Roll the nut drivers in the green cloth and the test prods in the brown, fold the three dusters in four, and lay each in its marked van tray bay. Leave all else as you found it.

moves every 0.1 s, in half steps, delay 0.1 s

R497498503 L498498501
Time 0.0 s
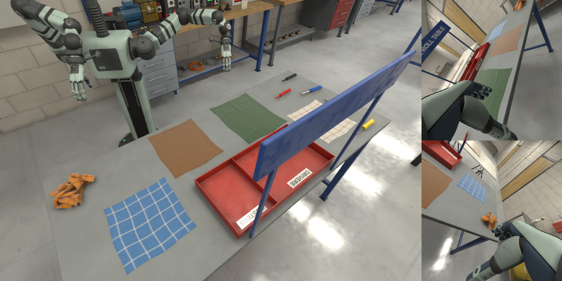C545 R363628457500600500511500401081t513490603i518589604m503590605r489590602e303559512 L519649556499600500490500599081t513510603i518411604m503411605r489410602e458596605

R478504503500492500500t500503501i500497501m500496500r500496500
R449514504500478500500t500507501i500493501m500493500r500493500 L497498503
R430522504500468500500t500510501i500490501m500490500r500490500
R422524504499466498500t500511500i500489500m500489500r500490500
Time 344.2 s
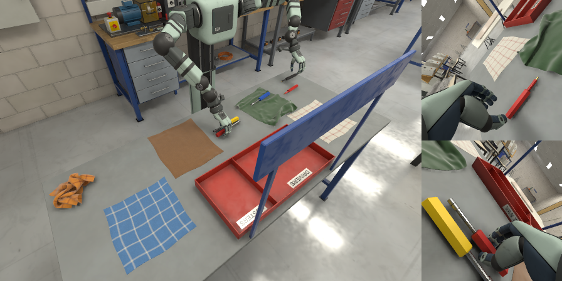C545 R519685455500600500570500429015t513523604i518551605m503551605r490554602e450588485 L629661562500600500438500579030t513482605i517440605m504439605r489439602e621576642

R500482500
R500478500
R498478501
R500478500
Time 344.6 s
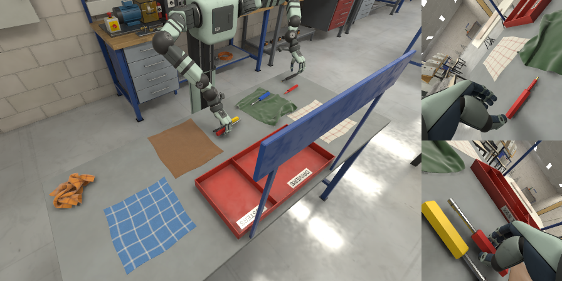C545 R519682454500600500570500429015t513523604i518551605m503551605r490554602e449586485 L629661562500600500438500579030t513482605i517440605m504439605r489439602e621576642

R500480500t500518494r500498500
R506476506
R513470513
R518468515
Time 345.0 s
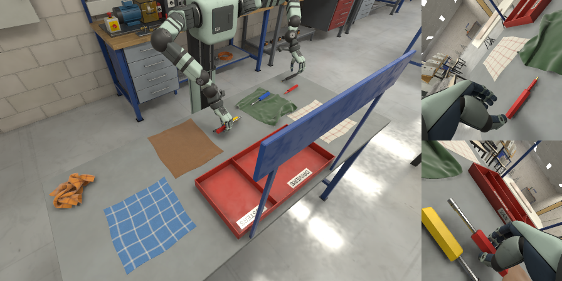C545 R520678455500600500570500429015t513523604i518551605m503551605r489553602e449584485 L629661561500600500438500579030t513482605i517440605m504439605r489439602e621576642

R518468517r501497499
R516468516
R519470519
R536480541
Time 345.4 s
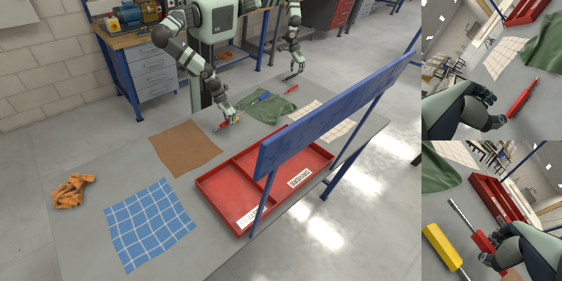C545 R524671458500600500570500429015t513523604i518551605m503551605r490553602e450580485 L629661562500600500438500579030t513482605i517440605m504439605r489439602e621576642

R556494564500498500500e553498493
R566500573e567506493
R566500573500498500500e574506495
R566500573500496500500e582504499
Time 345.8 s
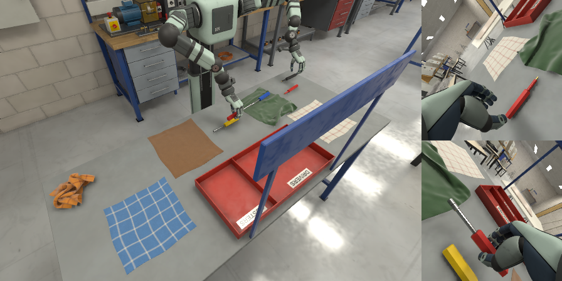C545 R536669472500600500571500429015t513523604i518551605m503551605r490553602e463579484 L629661562500600500438500579030t513482605i517440605m504439605r489439602e621576642

R564500574e583506504
R563500572500498500500
R563500572500498500500
R564500574
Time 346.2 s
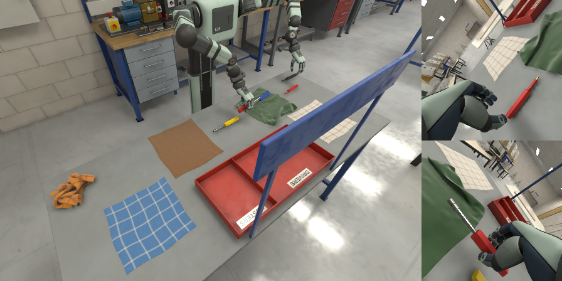C545 R551670488500600500572500431015t513523604i518551605m503551605r490553602e482580486 L629661562500600500438500579030t513482605i517440605m504439605r489439602e621576642

R564500574498498501500
R563500572498496501500e584518534
R558500569
R535498543
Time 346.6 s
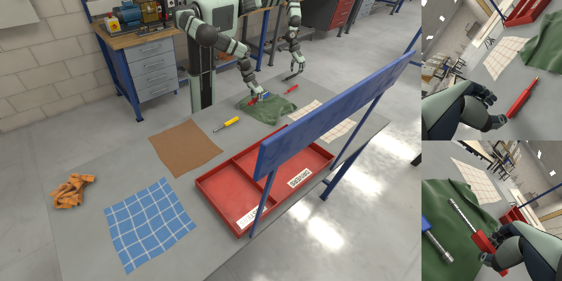C545 R563670502499600500574500432015t513523604i518551605m503551605r490553602e497582491 L629661562500600500438500579030t513482605i517440605m504439605r489439602e621576642

R509498514
hold
hold
hold
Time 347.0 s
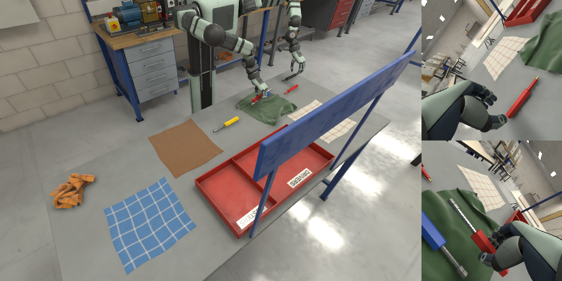C545 R568670507499600500574500432015t513523604i518551605m503551605r490553602e503583494 L629661562500600500438500579030t513482605i517440605m504439605r489439602e621576641

hold
R501498502
R500498500
hold
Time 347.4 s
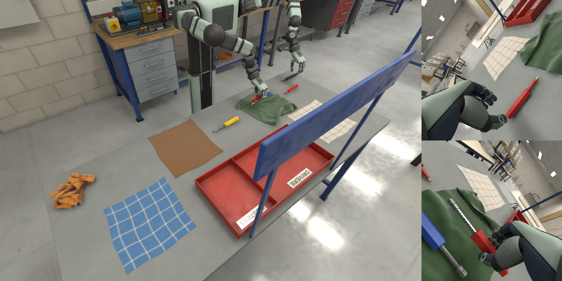C545 R568670507499600500574500432015t513523604i518551605m503551605r490553602e503583495 L629661562500600500438500579030t513482605i517440605m504439605r489439602e621576641

hold
hold
hold
R502514506
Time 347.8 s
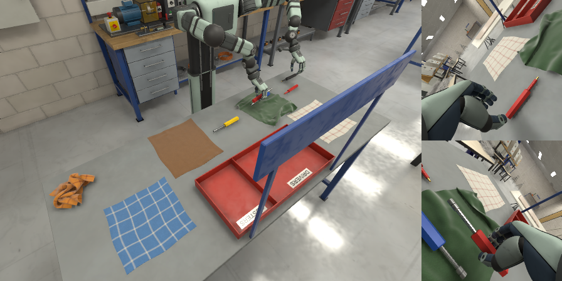C545 R568670507499600500574500432015t513523604i518551605m503551605r490553602e503583495 L629661562500600500438500579030t513482605i517440605m504439605r489439602e621576641

R506528511501502497500
R506534513
R506532511
R502528508
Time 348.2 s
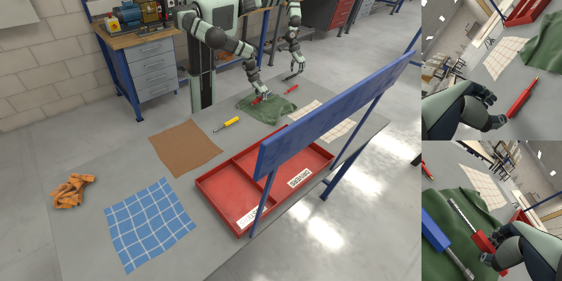C545 R570675508500600500573500432015t513523604i518551605m503551605r490553602e505587496 L629661562500600500438500579030t513482605i517440605m504439605r489439602e621576641

R499522504
R496520501
R496518501
R496510501
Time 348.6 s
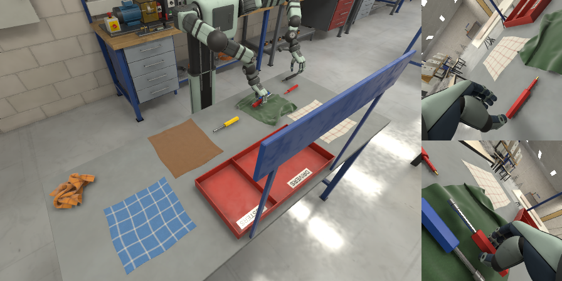C545 R571681509500600500573500432015t513523604i518551605m503551605r490553602e506591497 L629661562500600500438500579030t513482605i517440605m504439605r489439602e621576641

hold
hold
hold
R498502501
R497506499500502500500
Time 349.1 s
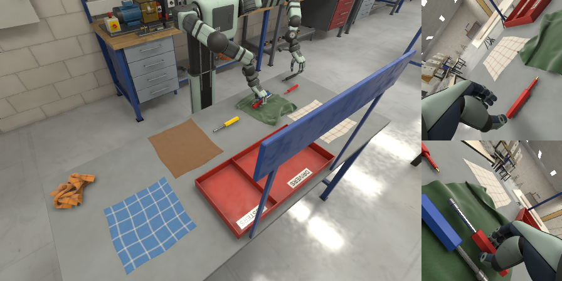C545 R571682510500600500573500432015t513523604i518551605m503551605r490553602e507591497 L629661562500600500438500579030t513482605i517440605m504439605r489439602e621576641

R498506501
R498506501
R496506501
R496506501
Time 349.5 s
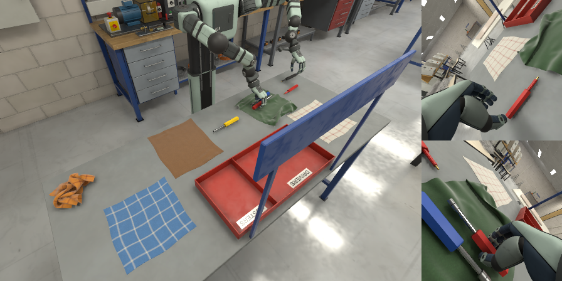C545 R571684509500600500572500431015t513523604i518551605m503551605r490553602e507593498 L629661562500600500438500579030t513482605i517440605m504439605r489439602e621576641

R498506501
R497506499
R496506499t501519494r500498499
R496498501
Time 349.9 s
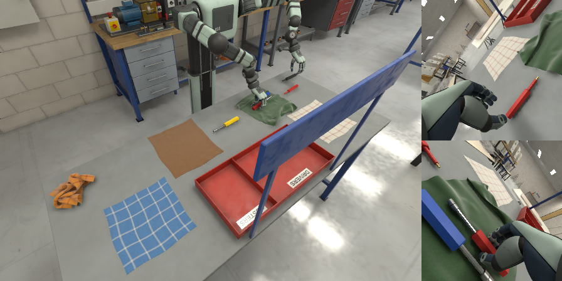C545 R571686509500600500573500431015t513523604i518551605m503551605r490553602e507593498 L629661562500600500438500579030t513482605i517440605m504439605r489439602e621576641

hold
hold
hold
hold
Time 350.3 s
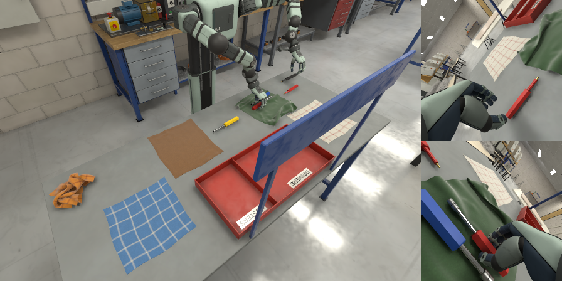C545 R571685510500600500572500431015t513523604i518551605m503551605r490553602e507593498 L629661562500600500438500579030t513482605i517440605m504439605r489439602e621576641

hold
Rm500494498r500499500
Rt501514496i499494498m500498499r500501500
Rt500504499i499502500m500504500r500504500
R497496499t500498500i500507500m500507500r500505500
Rt499497500i500507500m500507500r500505500
Rt499496501i500506500
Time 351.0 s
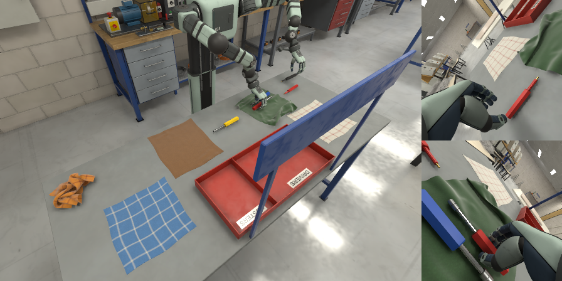C545 R571685509500600500572500431021t513522604i518556605m503556605r490557602e507593498 L629661562500600500438500579030t513482605i517440605m504439605r489439602e621576641

Ri500502500
Rt500499500
R496500501t500501500i500499500m500499500
hold
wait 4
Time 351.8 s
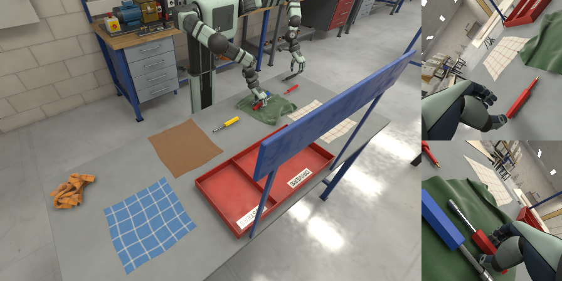C545 R570685509500600500572500431026t512520605i518559605m503558605r490559602e507593498 L629661562500600500438500579030t513482605i517440605m504439605r489439602e621576641

hold
R496498501
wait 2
R498496501
R498484501
R498472501
R498466501
R499468503
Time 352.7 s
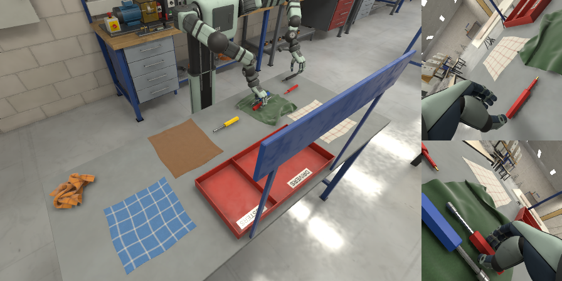C545 R571681509500600500573500431026t512520605i518559605m503558605r490559602e507590497 L629661562500600500438500579030t513482605i517440605m504439605r489439602e621576641

R499480503
R498492501
hold
hold
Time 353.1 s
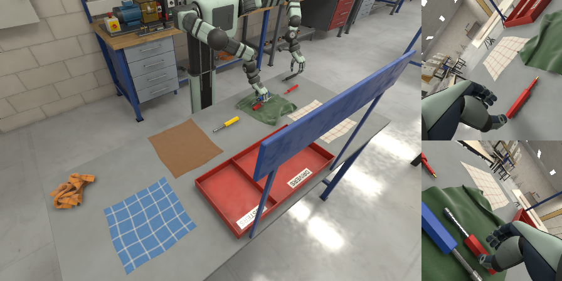C545 R571678509500600500572500431026t512520605i518559605m503558605r490559602e507588497 L629661562500600500438500579030t513482605i517440605m504439605r489439602e621576641

R484482488498502501500
R470466474498504501500
R465460469499504498500
R462462468500504500500
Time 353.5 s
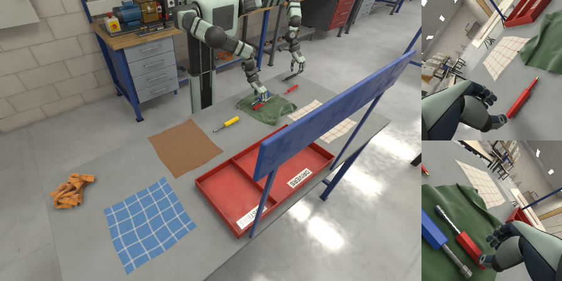C545 R566672505500600499571499430026t512520605i518559605m503558605r490559602e502584494 L629661562500600500438500579030t513482605i517440605m504439605r489439602e621576641

R450476462500506500500e449486472
R437492455500506500500
R429500449500506500500
R429500449500506500500
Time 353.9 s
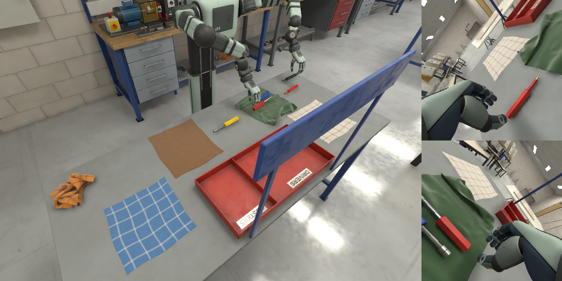C545 R554669495500600499568499427026t512520605i518559605m503558605r490559602e489580488 L629661562500600500438500579030t513482605i517440605m504439605r489439602e621576641

R430500451
R431498451500504500500e420496482
R431498451500506500500e415500490
R430500451500506500500
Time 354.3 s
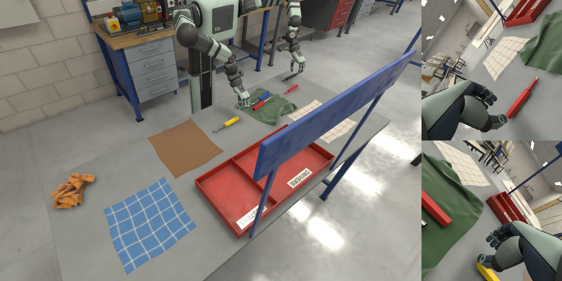C545 R541669485500600499565499424026t512520605i518559605m503558605r490559602e476579485 L629661562500600500438500579030t513482605i517440605m504439605r489439602e621576641

R429500449500506500500
R435498454500506500500
R458500474
hold
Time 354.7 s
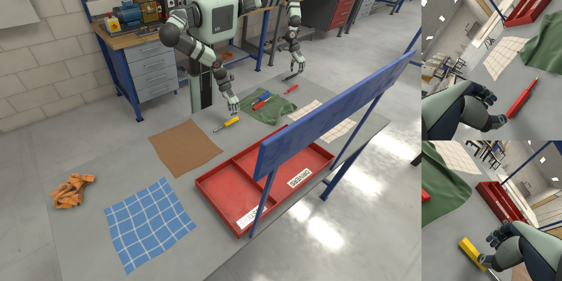C545 R527669475500600499562499422026t512520605i518559605m503558605r490559602e458578484 L629661562500600500438500579030t513482605i517440605m504439605r489439602e621576642

hold
hold
hold
R494508496t500498500i500502500m500502500r500501500
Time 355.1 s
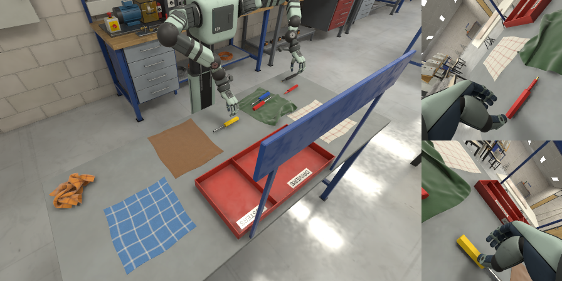C545 R527670475500600499562499422026t512520605i518559605m503558605r490559602e456578484 L629661562500600500438500579030t513482605i517440605m504439605r489439602e621576641

R492518488t500495500i500505500m500506500r500505500
R491522486502500499500t500493500i500507500m500507500r500506500
R491522486i500505500
R492524488
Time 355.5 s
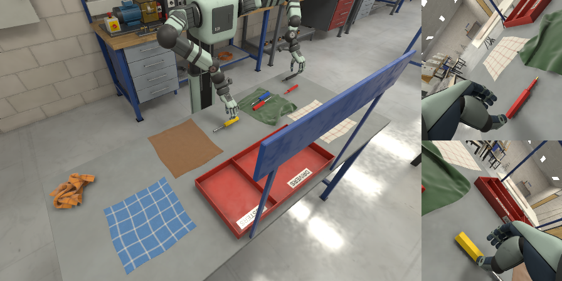C545 R526673472500600500562500422036t512515605i518564605m503564605r490564602e456580484 L629661562500600500438500579030t513482605i517440605m504439605r489439602e621576641

R494522487
R496522493
R497522499
R498524501e504522499
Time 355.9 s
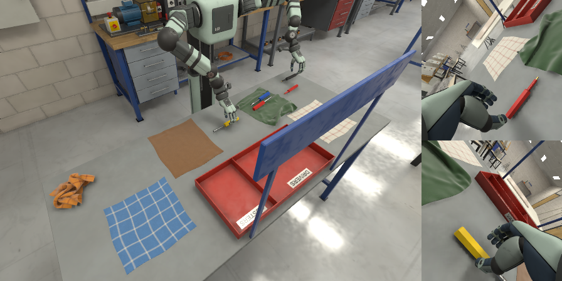C545 R525679470500600500562500422040t512513605i518565605m503565605r490566602e456584484 L629661562500600500438500579030t513482605i517440605m504439605r489439602e621576641

R499522503
R496512501
hold
hold
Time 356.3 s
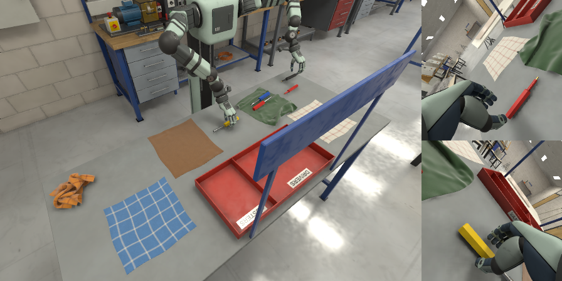C545 R525683470500600500562500422040t512513605i518565605m503565605r490566602e456586484 L629661562500600500438500579030t513482605i517440605m504439605r489439602e621576642

hold
R499500503
R498504501
R498508501
R499508503
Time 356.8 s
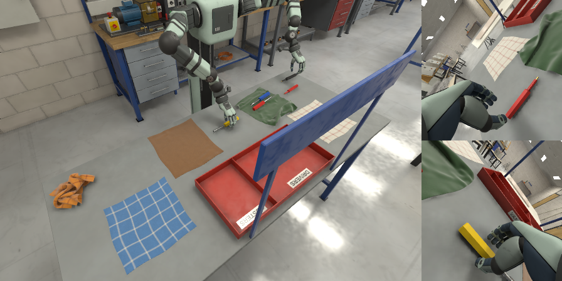C545 R525683470500600500562500422040t512513605i518565605m503565605r490566602e456587484 L629661562500600500438500579030t513482605i517440605m504439605r489439602e621576642

R499508503
R498508501
R498508501
R498508501
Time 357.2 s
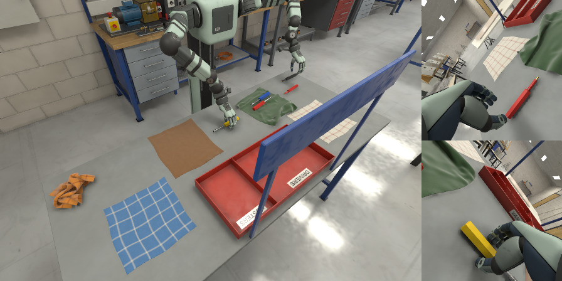C545 R525685470500600500562500422040t512513605i518565605m503565605r490566602e457588484 L629661562500600500438500579030t513482605i517440605m504439605r489439602e621576642

R498498501
hold
hold
R498500501
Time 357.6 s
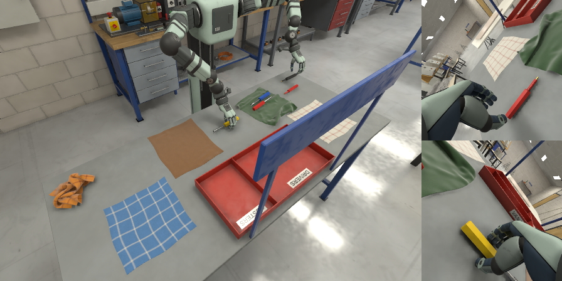C545 R525685470500600500562500422040t512513604i518565605m503565605r490566602e457588484 L629661562500600500438500579030t513482605i517440605m504439605r489439602e621576641

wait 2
Rt500501500
Rt500505500i500496500m500496500r500497500
R498498501t500506500i500495500m500495500r500495500
hold
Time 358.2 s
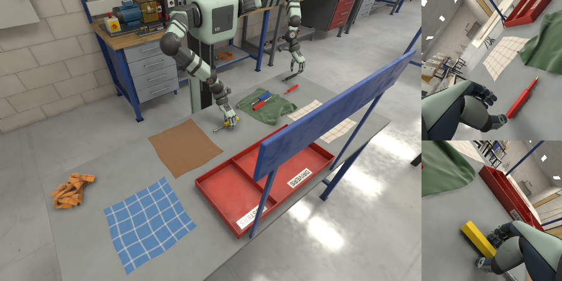C545 R525685470500600500562500422036t512515605i518564605m503564605r490564602e457588484 L629661562500600500438500579030t513482605i517440605m504439605r489439602e621576642

Rt500505500i500495500m500495500r500495500
Rt500504500i500496500m500495500r500495500
Rt500504500i500496500m500495500
Rt500505500i500496500m500495500r500496500
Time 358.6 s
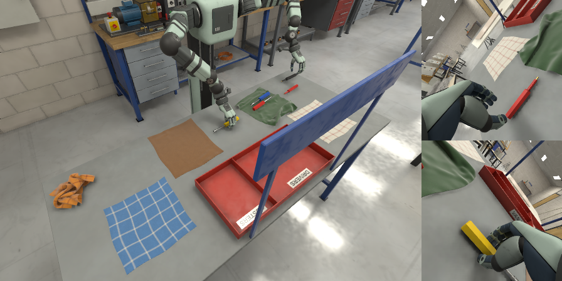C545 R525685470500600500562500422025t512520605i518558605m503557605r490558602e457588484 L629661562500600500438500579030t513482605i517440605m504439605r489439602e621576642

Rt500505500i500496500m500495500r500496500
Rt500499500i500496500m500497500r500495500
R499498503i500495500m500501500r500501500
Rt500508498i500498499m501499499r500499500
